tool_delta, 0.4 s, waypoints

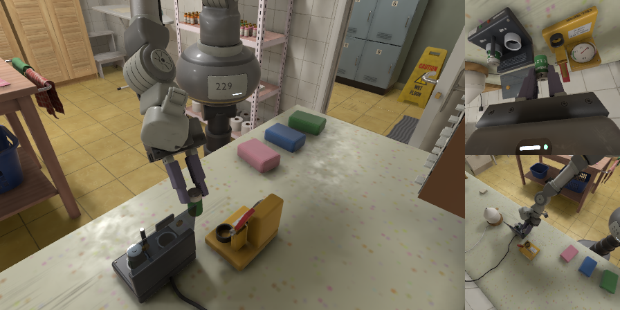R -59 335 350, 35 76 -54, 84 0 55, 24. Camera 462, 2 58 81, 100 -3 0

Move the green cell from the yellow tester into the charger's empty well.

R501442500507500509476
